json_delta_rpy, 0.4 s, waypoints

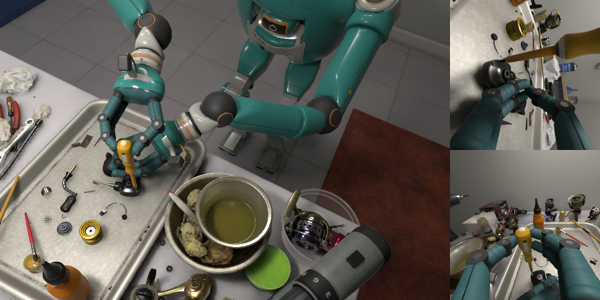R 783 -41 899, 89 36 -27, 33 -93 -14, 17, tips 0 -19 145, 12 15 146, -12 17 146. L 775 -88 781, 73 -56 -39, 10 -47 88, 0, tips 0 7 145, 12 -1 145, -12 -1 146. Camera 1026 223 1375, -55 -20 -81, -46 88 9

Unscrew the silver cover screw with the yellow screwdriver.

{"right": {"position": {"x": -1.4, "y": 2.6, "z": 0.4}, "rotation": {"roll": 0.1, "pitch": -0.3, "yaw": -17.2}, "grip": 0.01, "thumb": {"thumb_x": 0.0, "thumb_y": 18.0, "thumb_z": -7.0}, "index": {"index_x": 0.0, "index_y": -13.0, "index_z": -5.0}, "middle": {"middle_x": 0.0, "middle_y": -14.0, "middle_z": -5.0}}, "left": {"position": {"x": 0.6, "y": 0.7, "z": -3.8}, "rotation": {"roll": -0.1, "pitch": 0.2, "yaw": 0.1}, "thumb": {"thumb_x": 0.0, "thumb_y": -2.7, "thumb_z": -1.0}, "index": {"index_x": 0.0, "index_y": -2.0, "index_z": 0.3}, "middle": {"middle_x": 0.0, "middle_y": -0.3, "middle_z": 0.1}}}
